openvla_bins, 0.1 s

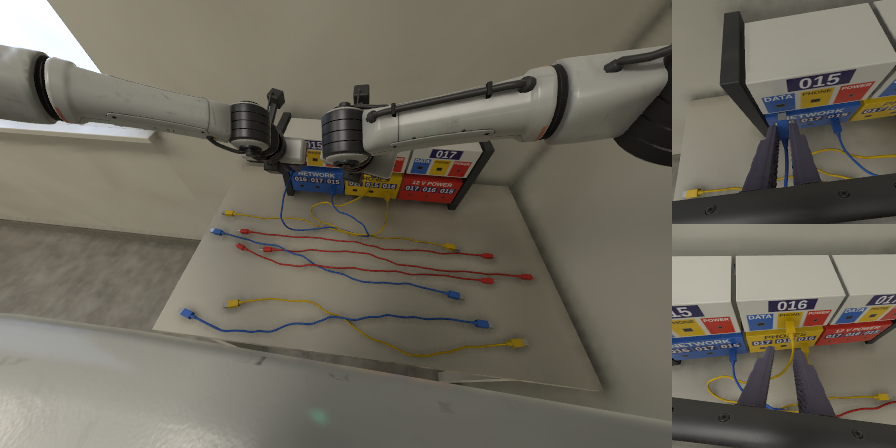R 75 -130 543, 24 -7 97, 93 30 -21, 27. L -117 -157 611, 7 -2 100, 99 10 -7, 15. Base. Camera 577, 0 -59 -81

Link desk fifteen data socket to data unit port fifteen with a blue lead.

128 128 128 128 128 128 53 128 125 130 128 128 128 17 128 128 128
